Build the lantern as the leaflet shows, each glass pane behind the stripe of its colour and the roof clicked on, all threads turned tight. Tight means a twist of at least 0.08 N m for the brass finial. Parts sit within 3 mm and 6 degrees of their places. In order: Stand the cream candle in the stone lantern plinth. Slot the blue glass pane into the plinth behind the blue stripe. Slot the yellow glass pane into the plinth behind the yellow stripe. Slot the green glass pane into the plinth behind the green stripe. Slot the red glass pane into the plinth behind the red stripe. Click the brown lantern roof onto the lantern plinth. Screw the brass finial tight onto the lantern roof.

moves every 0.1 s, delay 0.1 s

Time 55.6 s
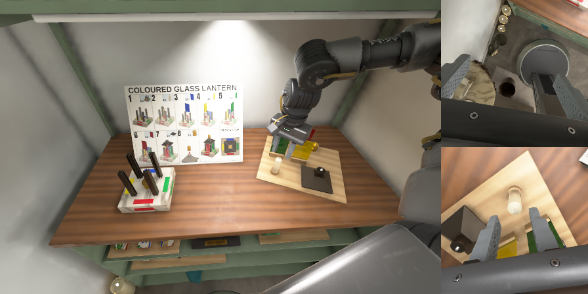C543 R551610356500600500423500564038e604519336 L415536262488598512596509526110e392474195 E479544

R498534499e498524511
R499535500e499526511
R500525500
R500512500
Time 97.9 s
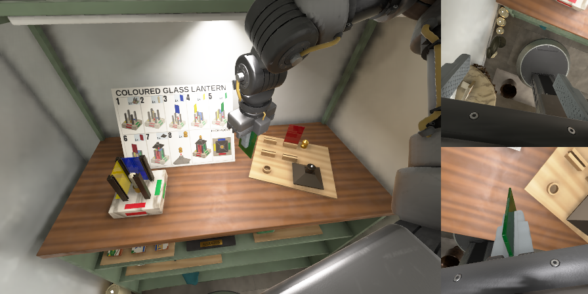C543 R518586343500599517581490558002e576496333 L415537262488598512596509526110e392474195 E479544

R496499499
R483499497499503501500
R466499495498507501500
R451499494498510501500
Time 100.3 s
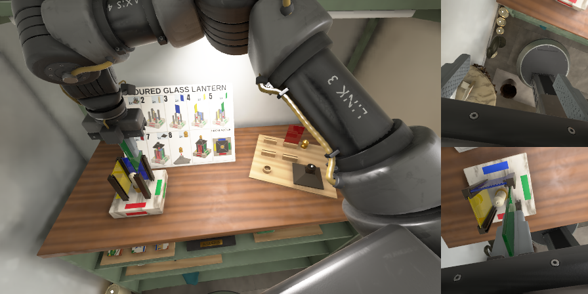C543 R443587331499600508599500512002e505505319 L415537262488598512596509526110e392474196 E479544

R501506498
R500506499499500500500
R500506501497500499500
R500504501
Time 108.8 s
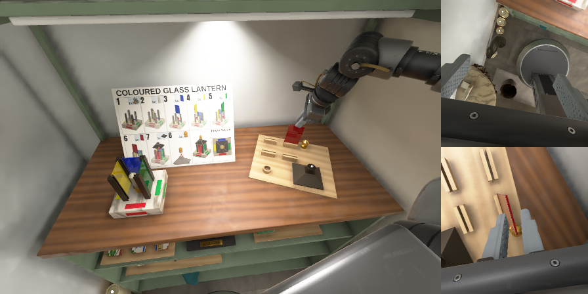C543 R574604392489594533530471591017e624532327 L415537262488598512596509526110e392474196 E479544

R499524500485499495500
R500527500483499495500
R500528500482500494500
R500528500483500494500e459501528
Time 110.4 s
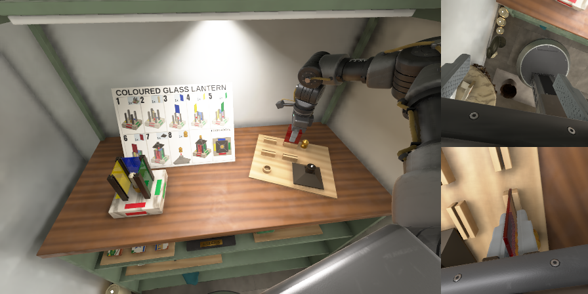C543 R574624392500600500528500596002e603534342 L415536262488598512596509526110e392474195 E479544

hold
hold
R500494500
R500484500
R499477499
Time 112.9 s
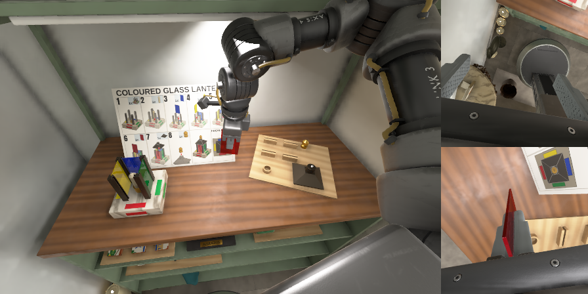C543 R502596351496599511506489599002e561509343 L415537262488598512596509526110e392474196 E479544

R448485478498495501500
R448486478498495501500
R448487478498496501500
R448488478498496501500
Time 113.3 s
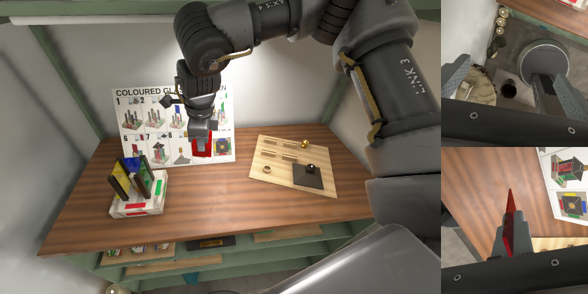C543 R478589340494600507499493600002e542505339 L415537262488598512596509526110e392474196 E479544

R448489479498495502500
R447490479498495502500
R447491479498495501500
R446494479497495501500
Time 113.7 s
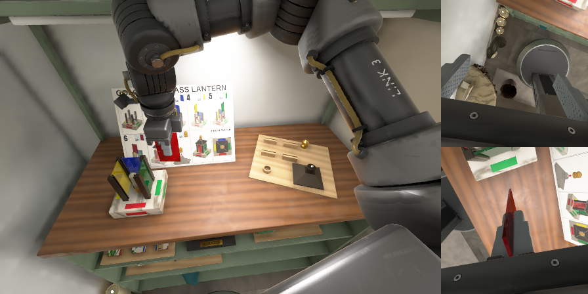C543 R456585331492600503492496600002e523504331 L415537262488598512596509526110e392474195 E479544

R447497479497496501500
R454500482498497501500
R464502486
R477503492499499501500
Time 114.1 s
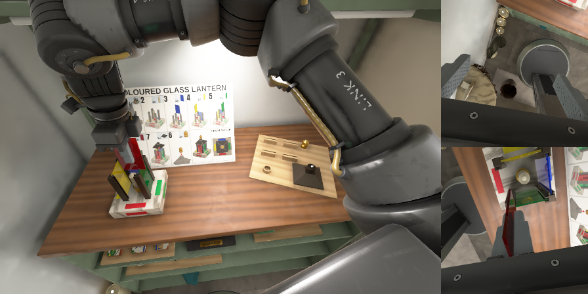C543 R439584324492600500488499599002e506507321 L415537262488598512596509526110e392474196 E479544

R490502496
hold
hold
hold
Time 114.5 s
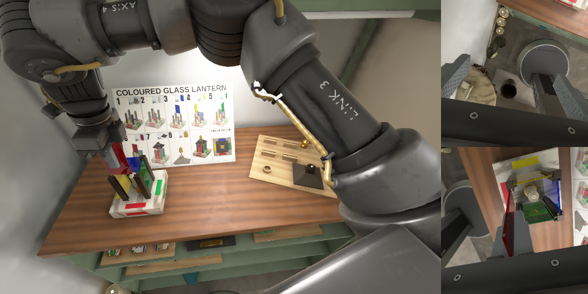C543 R435585322491600499488500599002e503508320 L415537262488598512596509526110e392474195 E479544

hold
hold
hold
hold
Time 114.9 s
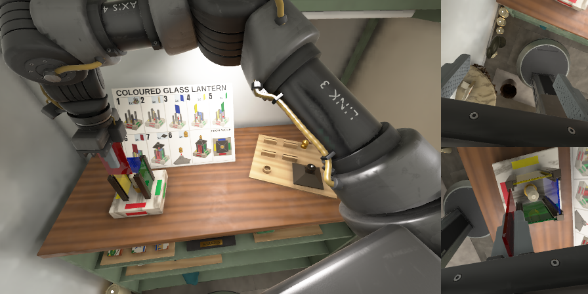C543 R435585322491600499488500599002e503508320 L415537262488598512596509526110e392474195 E479544

hold
R502503500500501499500
R503507499
R503508499
R503506500
R501506500500500498500
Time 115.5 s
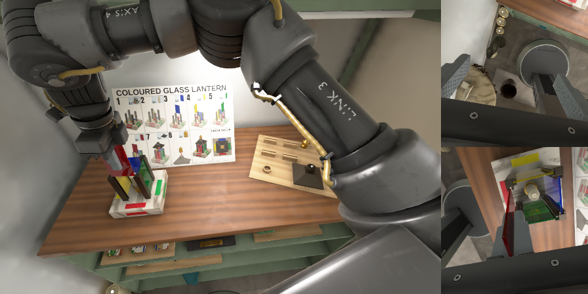C543 R436588322492600499488500599002e504509321 L415537262488598512596509526110e392474196 E479544

R500506500501500497500
R500505500501500497500
hold
hold
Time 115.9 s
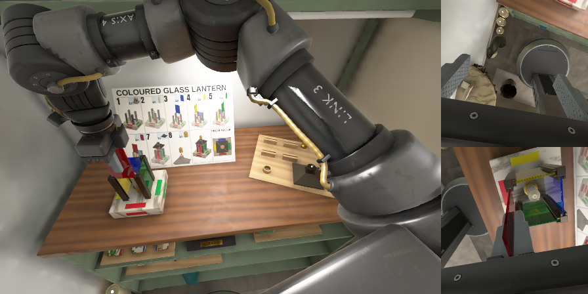C543 R436590322495600500488500599002e502510320 L415537262488598512596509526110e392474196 E479544

hold
R500511500500500497500
R499524500500500494500
R499539500
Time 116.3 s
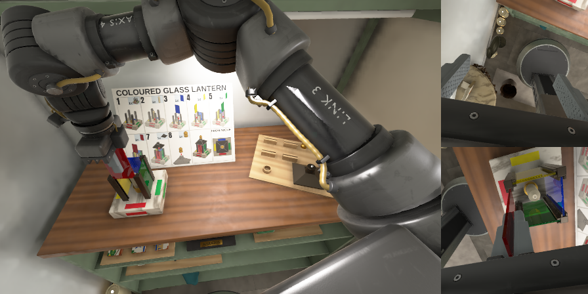C543 R435592322497600500488500599002e498513319 L415537262488598512596509526110e392474196 E479544

R500545500
R501546500
R501539500
R501528500
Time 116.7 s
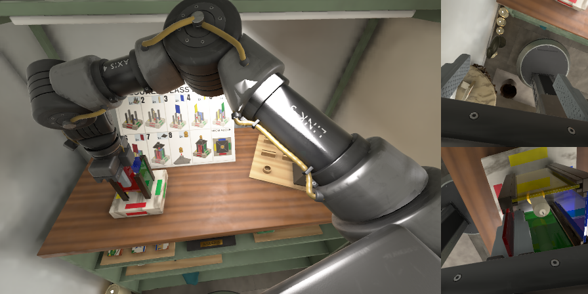C543 R435610322500600500488500599002e495524322 L415537262488598512596509526110e392474195 E479544

R501518500
R501508500
hold
R501501500
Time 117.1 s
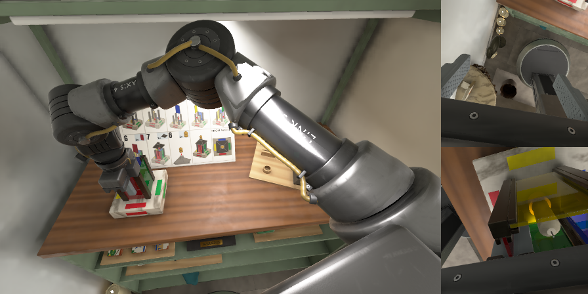C543 R435616322500600500488500599002e495527323 L415537262488598512596509526110e392474196 E479544

hold
hold
R500501500500500500515
hold
hold
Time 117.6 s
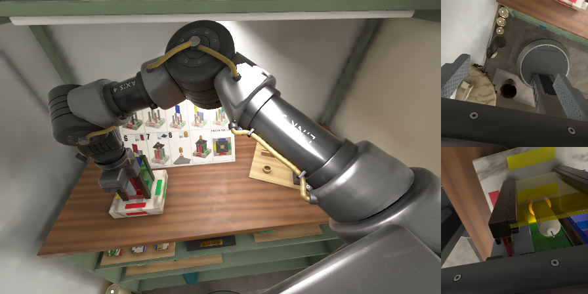C543 R435617322500600500488500599017e494527322 L415537262488598512596509526110e392474196 E479544

hold
R500491500
R501476500
R501463500
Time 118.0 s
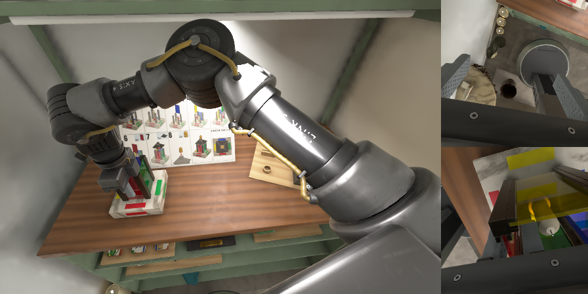C543 R435613322500600500488500599017e495524322 L415537262488598512596509526110e392474195 E479544

R501458500
R500464499
R500474500
R501482500
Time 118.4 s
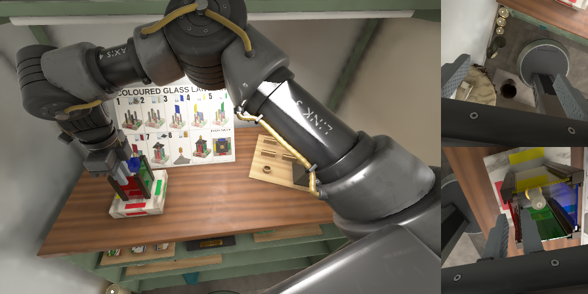C543 R435597322500600500488500599017e497515319 L415537262488598512596509526110e392474196 E479544

R504486501
R509489502501499499500
R513493503e510489502
R514496503
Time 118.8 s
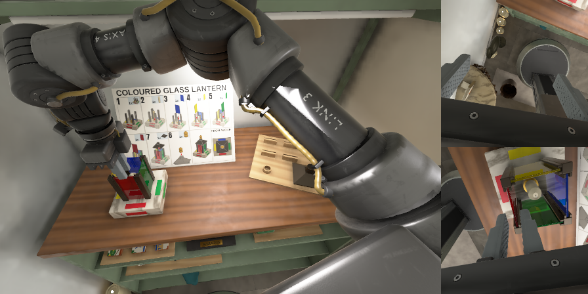C543 R438594323500600501487499599017e500511319 L415537262488598512596509526110e392474196 E479544

R515497503500499500500
R520499504500498500500
R530500506500497499500
R541501509500496499500
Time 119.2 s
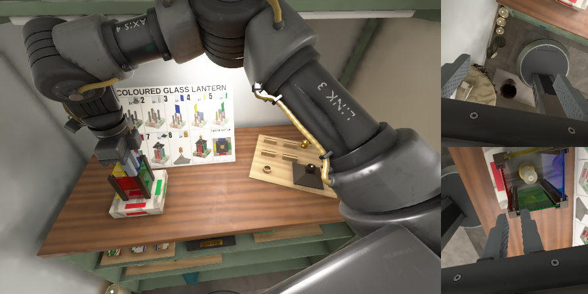C543 R449593325501600501484499599017e507509324 L415537262488598512596509526110e392474196 E479544

R550502511500496499500
R556503511500495498500
R557502511500495498500
R556502511500495498500
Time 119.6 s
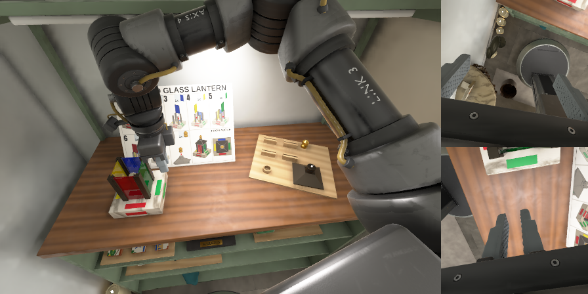C543 R471594330502600502478499597017e525506334 L415537262488598512596509526110e392474195 E479544

R556502511499495497500
R556503511499495497500
R556504512500495498500e548498509
R557506512500495498500e549499507
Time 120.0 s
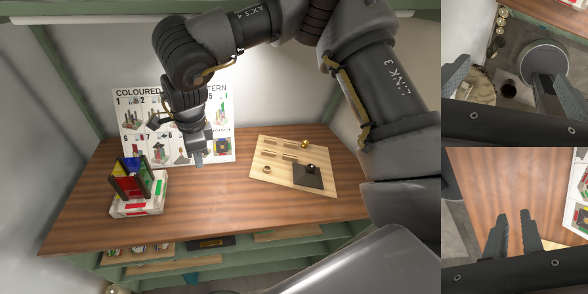C543 R491595334505600502471499596017e546506340 L415537262488598512596509526110e392474195 E479544

R557507511499495498500e550502505
R556507511499495498500
R556508511499495499500
R555509510499495499500
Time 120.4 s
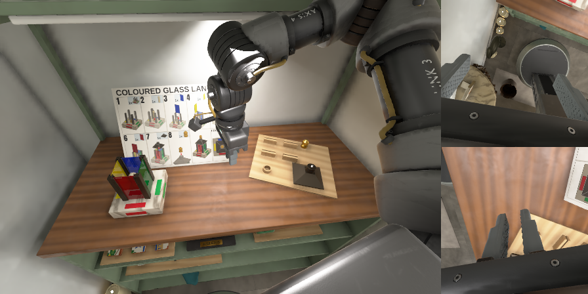C543 R513598339506600501464501593017e567507342 L415536262488598512596509526110e392474195 E479544

R556510511499496499500
R555510510499496499500e552512494
R556510510499495500500e552507487
R555510509499495500500e550504483
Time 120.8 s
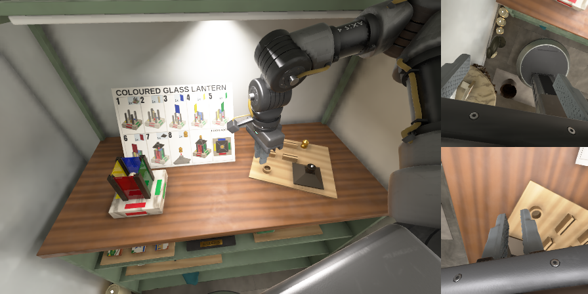C543 R536602344506600500458502591017e589512340 L415537262488598512596509526110e392474195 E479544

R554511509499495501500e550509481
R554512509499495501500e552519481
R554513509500495502500e552526479
R554514509500495502500e551528476
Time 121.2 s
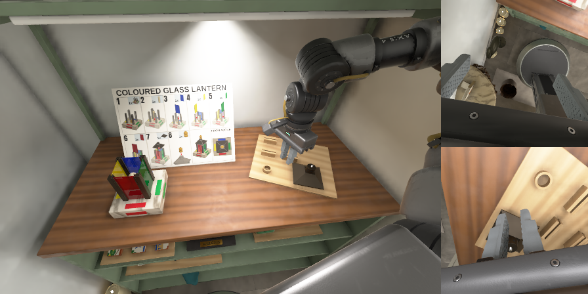C543 R558607348504600499452503588017e610519332 L415537262488598512596509526110e392474195 E479544

R553515508500496503500e548529473
R546514506500497502500
R536512505501498502500
R523508503
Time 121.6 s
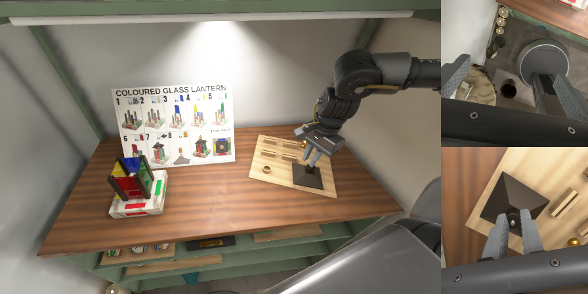C543 R578614351499600499447500585017e627531322 L415537262488598512596509526110e392474196 E479544

R510503502
hold
hold
hold
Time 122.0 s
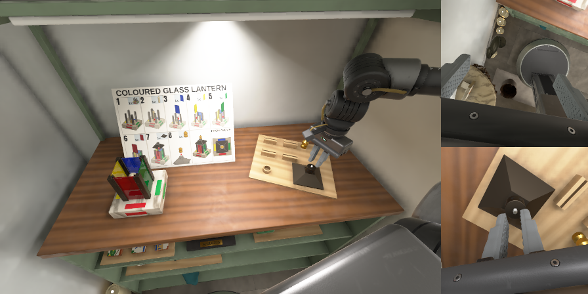C543 R579614352500600500447500585017e630532321 L415537262488598512596509526110e392474196 E479544

R500500500500500500529
hold
hold
hold
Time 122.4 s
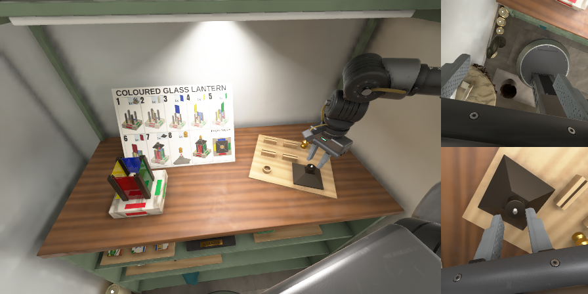C543 R579614352500600500447500585044e629532321 L415537262488598512596509526110e392474196 E479544

hold
hold
R500502500
R499511500
R498520500
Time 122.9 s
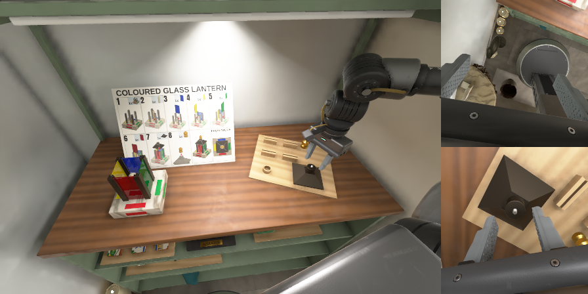C543 R579615352500600500447500585046e629533321 L415537262488598512596509526110e392474196 E479544

R499523500
R500521500
R500513500
hold
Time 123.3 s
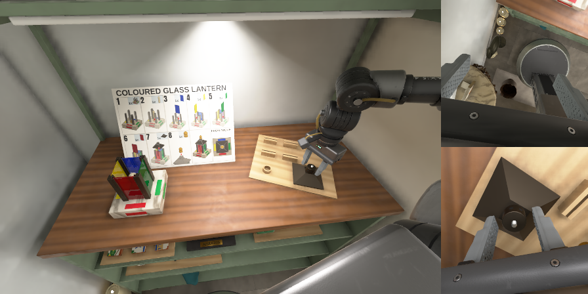C543 R579624352500600500447500585046e628536323 L415537262488598512596509526110e392474195 E479544

hold
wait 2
R500500500500500500460
R500500500500500500460
R500500499500500500460
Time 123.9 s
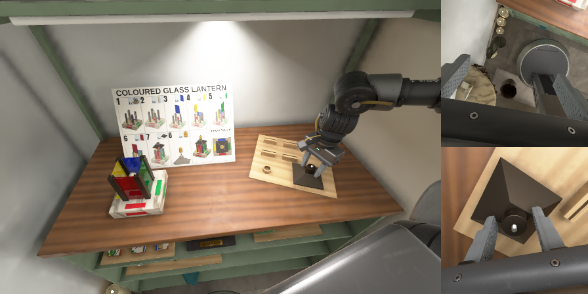C543 R579624352500600500447500585046e628536323 L415537262488598512596509526110e392474195 E479544

R500500499500500500461
hold
hold
R498497500
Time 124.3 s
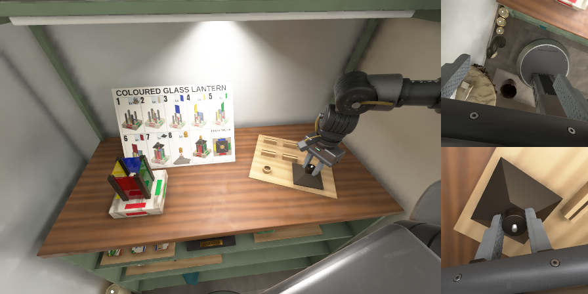C543 R579624351500600500447500585028e629536323 L415537262488598512596509526110e392474196 E479544

R491486498501500499500
R481475496501499498500e486478508
R467470492501497498500e475469514
R455472490501497498500
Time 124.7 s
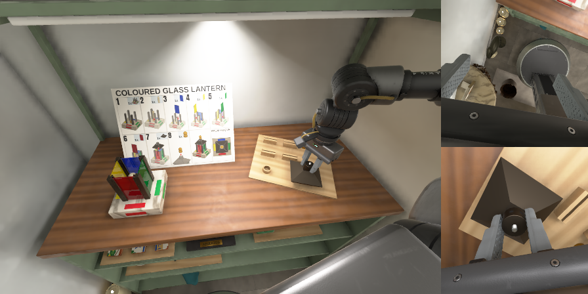C543 R571616350501600501446500584028e623529326 L415537262487598512596509526110e392474195 E479544

R450475488502497499500
R449476488502497500500
R449476488502496500500
R449476489501496500500e453468513
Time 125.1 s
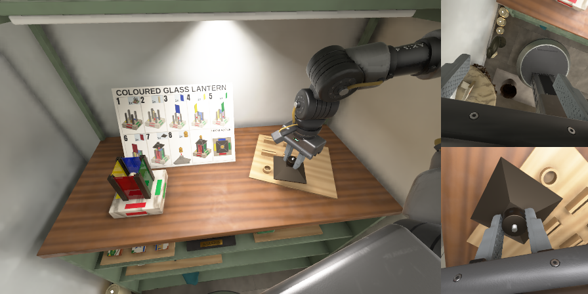C543 R551606345503600505442498582028e606516334 L415537262488598512596509526110e392474195 E479544

R449476489501497501500e453470509
R448476490502497501500e453471506
R448477491502496501500e452475504
R448479492501496501500e451478502
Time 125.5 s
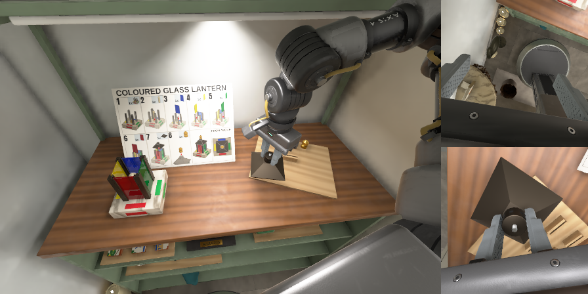C543 R531597340502600507438496578028e586504336 L415537262488598512596509526110e392474196 E479544

R453483493500497501500e455483500
R461487495
R477492498500499501500
R491497499
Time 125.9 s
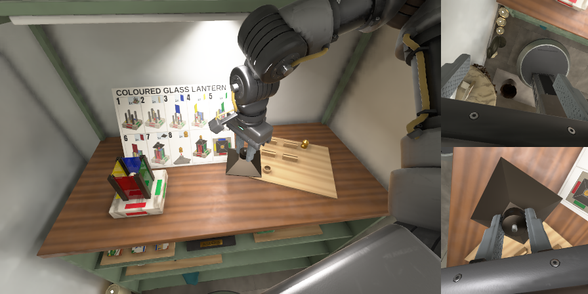C543 R515591338502600507436496577028e572499336 L415537262488598512596509526110e393474196 E479544

hold
hold
hold
B500500504
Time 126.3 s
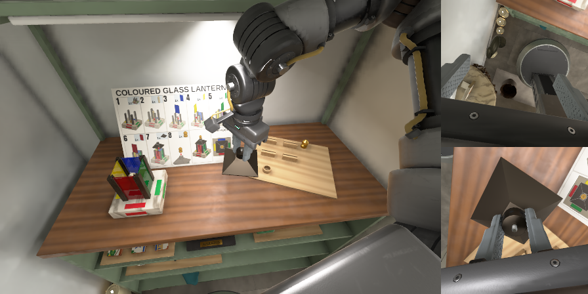C543 R514591338501600507436495577028e571499336 L415537262488598512596509526110e392474195 E479544

B500500515
B500500524
B500500523
hold
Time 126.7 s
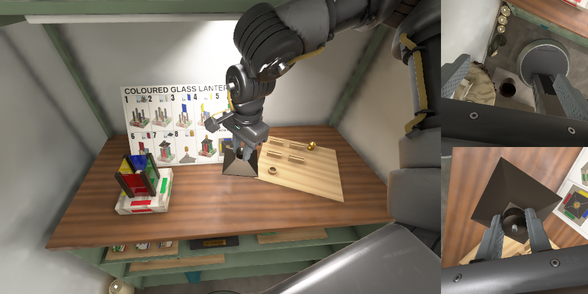C543 R515591338501600507436495577028e572499336 L415537262488598512596509526110e392474196 E479544

hold
hold
hold
hold
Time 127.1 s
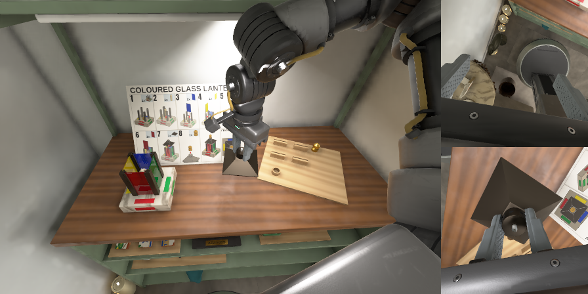C543 R514591338501600507436495577028e571499336 L415537262488598512596509526110e392474195 E479544

hold
R483496498500499500500
R466492498499498500500
R451490497499497500500
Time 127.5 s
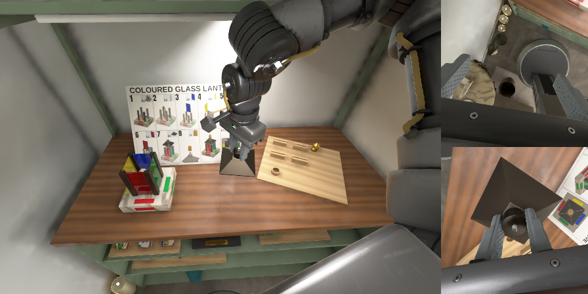C543 R508590337501600507435496576028e565498336 L415536262487598512596509526110e392474196 E479544

R444489497499497500500
R441489496499496500500e447494492
R441490497499496501500e448496490
R442492498499496501500e450500489
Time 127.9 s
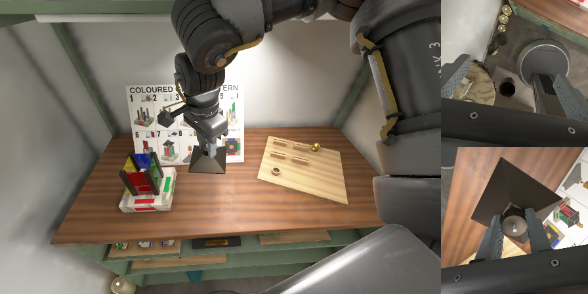C543 R485585335501600505431497572028e545496333 L415537262488598512596509526110e392474196 E479544

R442494499498497501500e449503488
R442496499498496501500
R441497500498496501500
R441499500499496501500
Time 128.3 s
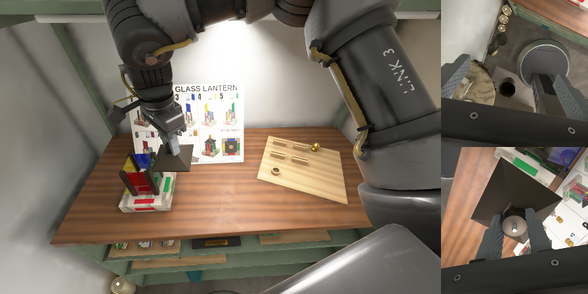C543 R461584335500600501427499569028e523498327 L415537262488598512596509526110e392474195 E479544

R444501500499497500500
R453504501499498500500
R464505501
R481504501
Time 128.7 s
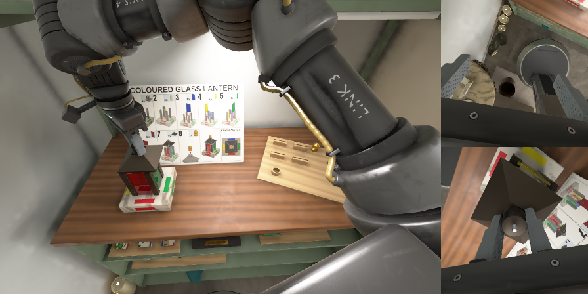C543 R441585334501600500425501566028e503504317 L415537262488598512596509526110e393474196 E479544

hold
R501499501
hold
hold
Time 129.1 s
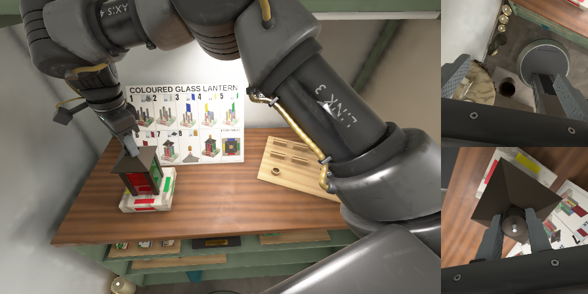C543 R440585334500600500425500567028e501505316 L415537262488598512596509526110e392474195 E479544

R501503500
R502506500500499500500
R502508500
R501507501
